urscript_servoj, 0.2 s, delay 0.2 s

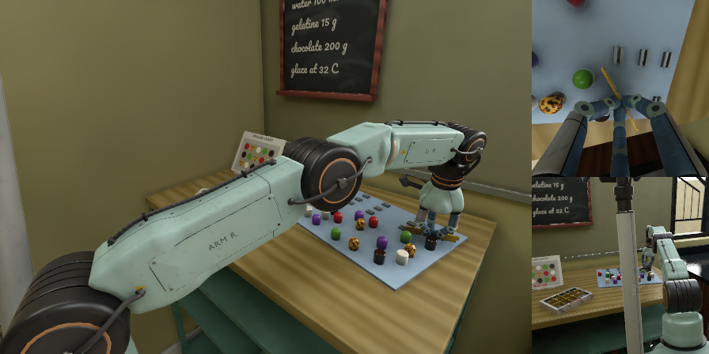R joints 19 57 31 11 75 15, 680 -208 40, 18 7 -98, 80 -60 10, 0, tips 0 -8 146, 8 6 147, -7 2 145. Torso joints 232. Base. Camera -34 -344 454, 64 67 -39, 71 -70 -3
servoj([0.3386, 0.9987, 0.5349, 0.1896, 1.3038, 0.2671])
rq_move(255)
set_thumb([0.000, -0.008, 0.146])
set_index([0.008, 0.006, 0.147])
set_middle([-0.007, 0.002, 0.145])
set_torso([0.232])
set_base([0.000, 0.000, 0.0000])

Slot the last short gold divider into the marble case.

servoj([0.2977, 0.8428, 0.6699, 0.1645, 1.3260, 0.2042])
set_thumb([0.000, 0.001, 0.142])
set_index([-0.004, -0.004, 0.140])
set_middle([0.002, 0.000, 0.141])
